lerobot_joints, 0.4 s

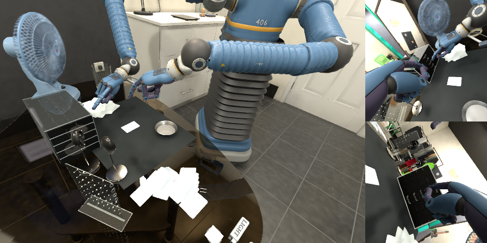R joints 40 99 -81 119 -32 -53 112, 504 -737 626, 41 -46 -79, 86 -10 51, 0, tips 35 90 107, 30 119 142, 6 31 68, -9 29 62. L joints 83 -11 -87 68 90 -46 -11, 616 -495 735, -14 -17 -98, -6 99 -16, 0, tips 35 -90 107, 30 -118 142, 6 -31 68, -9 -29 62. Torso joints 234. Camera 1148 -403 1066, -79 4 -61, -2 100 9
{"right_j1.pos": 40.2, "right_j2.pos": 99.0, "right_j3.pos": -80.6, "right_j4.pos": 118.7, "right_j5.pos": -31.8, "right_j6.pos": -53.2, "right_j7.pos": 111.8, "right_grip.pos": 0, "right_thumb_x.pos": 34.8, "right_thumb_y.pos": 90.4, "right_thumb_z.pos": 107.2, "right_index_x.pos": 29.7, "right_index_y.pos": 118.8, "right_index_z.pos": 141.5, "right_middle_x.pos": 5.7, "right_middle_y.pos": 30.8, "right_middle_z.pos": 67.5, "right_ring_x.pos": -9.0, "right_ring_y.pos": 28.8, "right_ring_z.pos": 61.7, "left_j1.pos": 83.5, "left_j2.pos": -11.5, "left_j3.pos": -86.6, "left_j4.pos": 68.4, "left_j5.pos": 90.3, "left_j6.pos": -45.6, "left_j7.pos": -11.5, "left_grip.pos": 0, "left_thumb_x.pos": 34.6, "left_thumb_y.pos": -89.7, "left_thumb_z.pos": 107.1, "left_index_x.pos": 29.6, "left_index_y.pos": -118.1, "left_index_z.pos": 141.5, "left_middle_x.pos": 5.6, "left_middle_y.pos": -30.6, "left_middle_z.pos": 67.6, "left_ring_x.pos": -8.8, "left_ring_y.pos": -28.7, "left_ring_z.pos": 61.5, "t1.pos": 233.7}

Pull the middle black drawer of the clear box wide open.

{"right_j1.pos": 40.5, "right_j2.pos": 96.9, "right_j3.pos": -79.6, "right_j4.pos": 113.8, "right_j5.pos": -31.9, "right_j6.pos": -50.1, "right_j7.pos": 112.2, "right_grip.pos": 0, "right_thumb_x.pos": 34.8, "right_thumb_y.pos": 90.3, "right_thumb_z.pos": 107.2, "right_index_x.pos": 29.7, "right_index_y.pos": 118.7, "right_index_z.pos": 141.6, "right_middle_x.pos": 5.7, "right_middle_y.pos": 30.3, "right_middle_z.pos": 68.2, "right_ring_x.pos": -9.0, "right_ring_y.pos": 28.8, "right_ring_z.pos": 61.7, "left_j1.pos": 83.5, "left_j2.pos": -11.4, "left_j3.pos": -86.7, "left_j4.pos": 68.5, "left_j5.pos": 90.3, "left_j6.pos": -45.6, "left_j7.pos": -11.4, "left_grip.pos": 0, "left_thumb_x.pos": 34.5, "left_thumb_y.pos": -89.7, "left_thumb_z.pos": 107.1, "left_index_x.pos": 29.6, "left_index_y.pos": -117.9, "left_index_z.pos": 141.6, "left_middle_x.pos": 5.8, "left_middle_y.pos": -30.3, "left_middle_z.pos": 68.3, "left_ring_x.pos": -8.8, "left_ring_y.pos": -28.8, "left_ring_z.pos": 61.4, "t1.pos": 233.7}
